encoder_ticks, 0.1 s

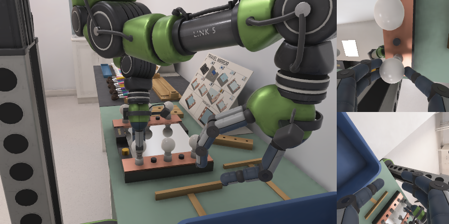R joints 58 17 88 0 -105 149, 260 -593 283, -58 29 -76, -68 34 65, 31, tips 0 -24 145, 12 23 146, -12 23 146. L joints -70 7 74 14 -59 146, 219 -181 105, 4 25 -97, -16 -95 -25, 37, tips 0 27 145, 12 -27 147, -12 -27 146. Torso joints 837. Base. Camera 90 -908 505, 27 89 -37, 96 -28 3
2705,2239,3048,2047,857,3738,31,0,-24,145,12,23,146,-12,23,146,1249,2124,2892,2208,1375,3708,37,0,27,145,12,-27,147,-12,-27,146,837,0,0,2048

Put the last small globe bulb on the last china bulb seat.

2705,2239,3048,2047,857,3738,30,0,-24,145,12,24,146,-12,23,146,1254,2131,2882,2312,1265,3351,22,0,15,142,12,-16,144,-12,-17,144,837,0,0,2048
